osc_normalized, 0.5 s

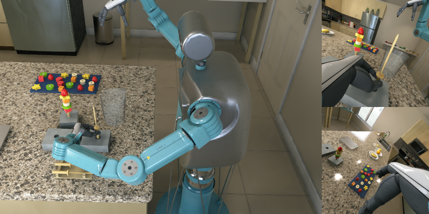R 448 -348 384, 0 0 -100, 100 0 0, 96, tips 15 -12 123, 21 106 124, 4 106 125. L 495 76 77, -72 -48 -50, -56 83 1, 0, tips 16 -36 124, 16 -57 125, 7 -45 63. Base. Camera 258 1056 991, -3 -79 -62, -100 1 4

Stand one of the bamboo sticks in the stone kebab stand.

[0.000, 0.000, 0.000, 0.000, 0.000, 0.000, -1.00, 0.000, 0.000, 0.000, 0.000, 0.000, 0.000, 0.000, 0.000, 0.000, 0.000, 0.000, -0.137, 0.000, 0.000, 0.000, 1.00, 0.000, 0.000, 0.000, 0.000, 0.000, 0.000, 0.000, 0.000, 0.000, 0.000, 0.000, 0.000]
